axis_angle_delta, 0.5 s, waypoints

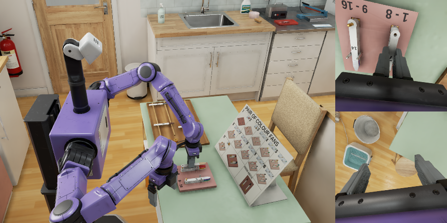R 383 -317 1052, 0 0 -100, 68 74 0, 94. L 524 32 862, 0 0 -100, -15 99 0, 13. Base. Camera 372 -1056 1910, 3 83 -56, 100 -3 1

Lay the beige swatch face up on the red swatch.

right position: 0.0 0.0 0.0
left position: 0.0 0.0 -1.4; rotation: -0.24 -0.04 -0.97 0.3; gripper: 0.0
base: 0.0 0.0 0.0
